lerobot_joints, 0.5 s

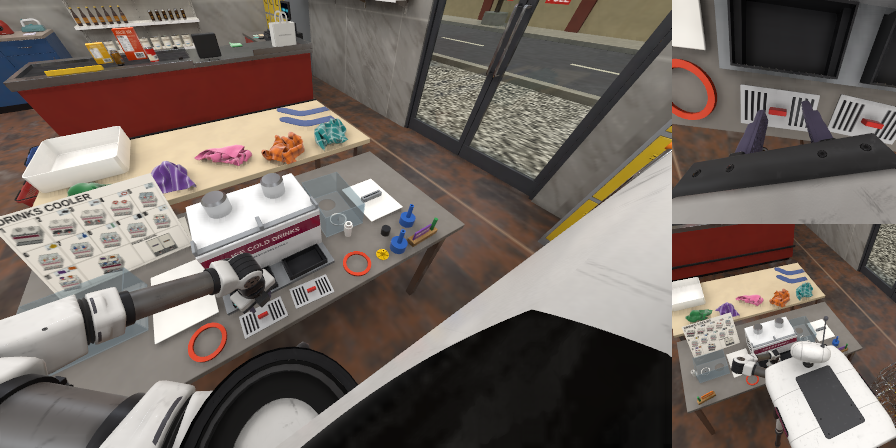R joints -59 101 122 132 113 60 81, 599 18 69, 13 5 -99, 35 -94 0, 48. Torso joints 673. Base. Camera 238 -40 742, 58 -34 -74, -51 -86 0
{"j1.pos": -58.8, "j2.pos": 101.0, "j3.pos": 122.1, "j4.pos": 131.7, "j5.pos": 113.2, "j6.pos": 59.6, "j7.pos": 81.5, "grip.pos": 44, "t1.pos": 672.7, "forward.pos": 0.0, "left.pos": 0.0, "turn_left.pos": 0.0}

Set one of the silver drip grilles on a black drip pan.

{"j1.pos": -61.2, "j2.pos": 103.2, "j3.pos": 127.9, "j4.pos": 134.8, "j5.pos": 120.9, "j6.pos": 52.1, "j7.pos": 98.1, "grip.pos": 44, "t1.pos": 672.7, "forward.pos": 0.0, "left.pos": 0.0, "turn_left.pos": 0.0}
